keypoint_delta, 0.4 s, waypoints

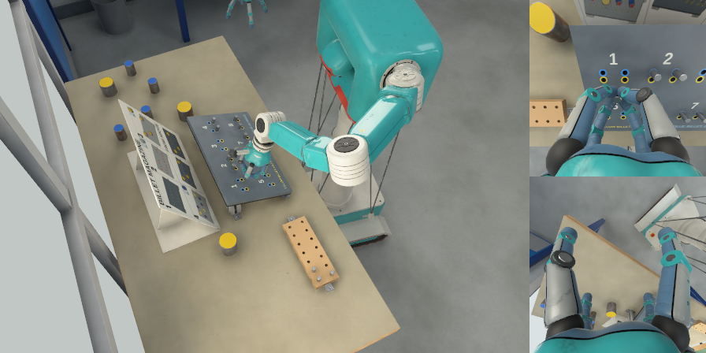R -65 1088 1428, 0 100 0, 26 0 -97, 126, tips 0 -73 123, 72 0 123, 0 72 123, -72 0 123. L -47 1168 763, -31 94 -15, -90 -24 37, 6, tips 0 8 123, 9 0 123, 0 -11 123, -11 0 123. Base. Camera 1303, 0 84 54, 100 0 0

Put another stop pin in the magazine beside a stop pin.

R500500500 L490506509505500497494497502t500488493i482500489m500518489r516500490 B500500500
